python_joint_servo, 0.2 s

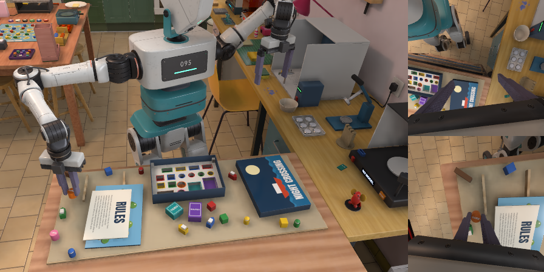R joints 91 103 -98 110 -93 84 -137, 300 -528 62, 1 0 -100, 57 82 0, 28. L joints -12 129 41 112 134 -95 42, 337 284 336, 0 0 -100, 0 100 0, 128. Torso joints 353. Base. Camera 1193 -567 931, -67 43 -61, 51 86 5
right.servo_j([1.597, 1.794, -1.711, 1.925, -1.619, 1.461, -2.396])
right.gripper.move(0.028)
left.servo_j([-0.208, 2.250, 0.709, 1.955, 2.346, -1.655, 0.739])
left.gripper.move(0.128)
torso.move(0.353)
base.move(0.000, 0.000, 0.000)

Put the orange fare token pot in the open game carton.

right.servo_j([1.604, 1.726, -1.649, 2.013, -1.598, 1.530, -2.244])
right.gripper.move(0.023)
